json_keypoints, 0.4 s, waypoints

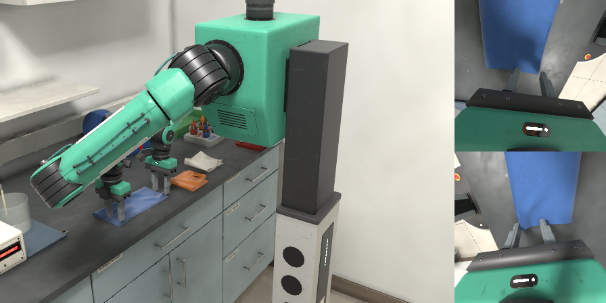R 463 -52 27, -1 9 -100, 100 0 -1, 42. L 464 175 33, 0 0 -100, -100 0 0, 42. Base. Camera -547 1127 832, 48 -78 -39, -85 -53 1
{"right": {"points": [463.2, -62.0, 146.8, 431.5, -51.7, 27.5, 493.5, -51.5, 27.1]}, "left": {"points": [464.7, 175.9, 153.1, 433.3, 175.5, 33.2, 495.1, 175.3, 33.0]}, "base": [0.0, 0.0, 0.000]}

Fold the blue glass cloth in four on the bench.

{"right": {"points": [463.4, -64.1, 162.8, 431.6, -53.8, 43.5, 493.6, -53.8, 43.1]}, "left": {"points": [468.2, 176.6, 176.1, 436.9, 173.3, 56.3, 498.5, 178.5, 56.0]}, "base": [-0.1, 0.0, 0.000]}
